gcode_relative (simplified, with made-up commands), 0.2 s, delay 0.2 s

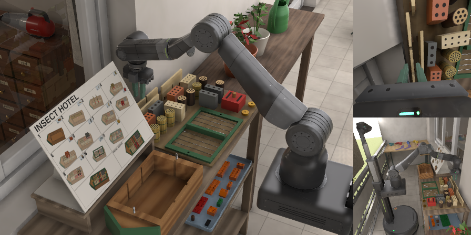R 739 -125 953, 0 0 -100, -100 7 0, 20. Base. Camera -94 1282 1995, 35 -74 -58, -90 -43 0

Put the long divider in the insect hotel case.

G91 G1 X-0.4 Y2.4 Z-7.8
